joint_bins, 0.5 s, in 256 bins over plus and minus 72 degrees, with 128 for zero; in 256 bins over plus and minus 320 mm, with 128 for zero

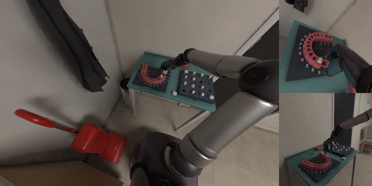R joints 17 33 36 89 15 41 -63, 574 177 895, 0 0 -100, 45 89 0, 21, tips 15 22 124, 15 72 126, 6 43 71, -10 42 61, -22 40 55. Torso joints 542. Base. Camera 9 178 1416, 52 19 -83, 34 -94 0

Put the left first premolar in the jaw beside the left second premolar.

151 108 120 153 141 111 137 54 128 128 128 128 128 128 128 128 129 128 128 129 128 128 129 128 128 128 128
